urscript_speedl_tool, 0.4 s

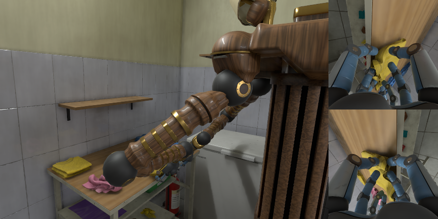R 58 554 1169, -65 70 29, -5 35 -94, 36, tips 0 -28 179, 27 0 178, 0 28 178, -26 0 178. L -27 553 1045, -49 70 52, -87 -34 -35, 45, tips 0 33 179, 32 0 179, 0 -32 179, -32 0 179. Base. Camera 592, 0 17 98, 100 -3 0

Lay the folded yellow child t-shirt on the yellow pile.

speedl(in_tool([0.010, -0.002, -0.009, 0.00, 0.00, 0.00]), a=5) # right
rq_move(201) # right
set_thumb([0.000, -0.010, 0.001]) # right
set_index([0.011, 0.000, 0.004]) # right
set_middle([0.000, 0.009, 0.002]) # right
set_ring([-0.012, 0.000, 0.002]) # right
speedl(in_tool([-0.001, 0.001, -0.001, -0.04, -0.06, -0.04]), a=5) # left
rq_move(207) # left
set_thumb([0.000, -0.013, 0.000]) # left
set_index([-0.013, 0.000, 0.000]) # left
set_middle([0.000, 0.011, 0.000]) # left
set_ring([0.013, 0.000, 0.000]) # left
set_base([0.000, 0.000, 0.000])
